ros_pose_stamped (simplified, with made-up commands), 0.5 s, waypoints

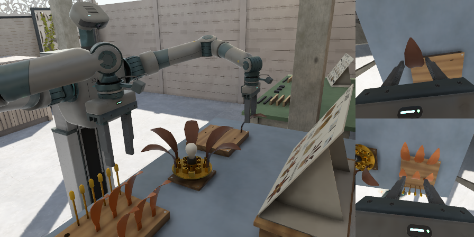R 535 -334 246, 0 0 -100, 0 -100 0, 62. L 630 431 114, 0 0 -100, 0 -100 0, 73. Base. Camera 1031 -770 578, -53 77 -34, 83 55 -5
right_pose: {position: {x: 0.5346, y: -0.3340, z: 0.2464}, orientation: {x: -1.000, y: -0.002, z: -0.001, w: 0.001}}
right_gripper: {position: 0.0624}
left_pose: {position: {x: 0.6300, y: 0.4313, z: 0.1138}, orientation: {x: -1.000, y: 0.000, z: -0.001, w: 0.001}}
left_gripper: {position: 0.0731}
base: {forward: 0.0000, left: 0.0000, turn_left: 0.000}

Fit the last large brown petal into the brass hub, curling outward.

right_pose: {position: {x: 0.5347, y: -0.3347, z: 0.2461}, orientation: {x: -1.000, y: -0.002, z: -0.001, w: 0.001}}
left_pose: {position: {x: 0.6301, y: 0.4307, z: 0.1138}, orientation: {x: -1.000, y: 0.005, z: -0.001, w: -0.001}}
left_gripper: {position: 0.0511}
base: {forward: 0.0002, left: 0.0000, turn_left: 0.000}
